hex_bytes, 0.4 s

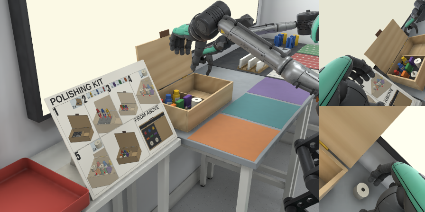R 197 562 1615, -13 99 5, -90 -14 41, 56, tips 14 11 124, 24 82 125, 6 82 125, -10 40 66, -22 39 59. L 86 298 967, -11 93 35, 26 36 -89, 51, tips 15 -14 125, 21 -80 125, 4 -80 125, -12 -81 122, -28 -83 110. Base. Camera 1439, 0 42 91, 100 0 0

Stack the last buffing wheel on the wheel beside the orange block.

7DA9098FE7EB80680C6AD80080080080080080080080080080080080080080080080080080080080080075D800800800800800800800800800800800800800800800800800800
